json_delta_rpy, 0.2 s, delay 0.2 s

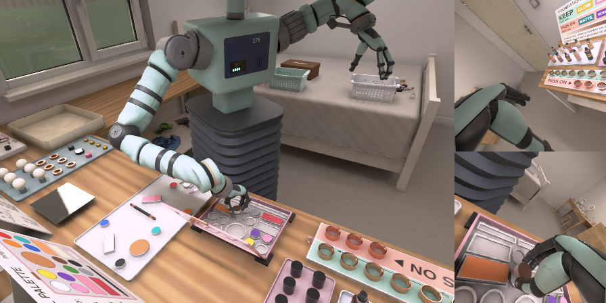R 343 -228 43, -1 0 -100, 7 100 0, 21, tips 13 23 104, 20 57 106, 5 56 105. L 419 177 410, 0 0 -100, -100 0 0, 81, tips 13 10 103, 18 -89 104, 3 -90 105. Base. Camera 863 -554 642, -73 43 -53, 53 85 -4

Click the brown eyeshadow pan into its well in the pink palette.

{"right": {"position": {"x": -0.2, "y": 0.1, "z": -0.7}, "rotation": {"roll": 0.0, "pitch": -0.2, "yaw": 0.1}, "grip": 0.08}}
